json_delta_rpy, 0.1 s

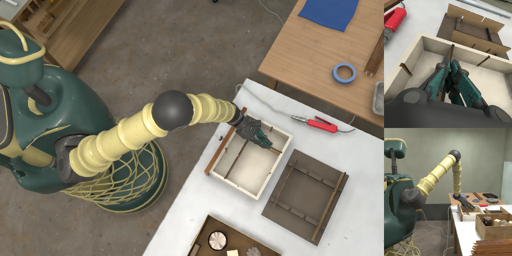R 799 -319 857, 51 -61 -61, -77 -64 1, 5. Base. Camera 509 -656 2260, 1 35 -94, 95 -30 -11

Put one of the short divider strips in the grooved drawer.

{"arm": {"grip": 0.18}}
